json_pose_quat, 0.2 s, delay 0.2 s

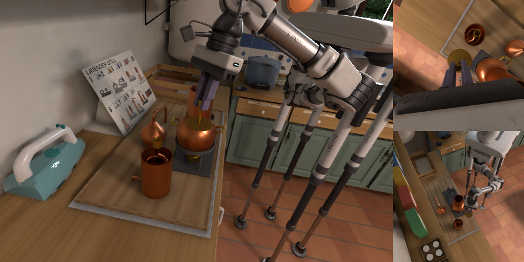R 788 177 319, 24 6 -97, 26 -97 0, 13. Base. Camera 1006 590 524, -39 -76 -52, -91 39 11
{"arm": {"position": [0.788, 0.177, 0.319], "rotation": [0.015, -0.984, -0.130, -0.124], "gripper": 0.013}, "base": [0.000, 0.000, 0.000]}

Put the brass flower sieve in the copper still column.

{"arm": {"position": [0.748, 0.095, 0.375], "rotation": [0.012, -0.988, -0.091, -0.125], "gripper": 0.000}}
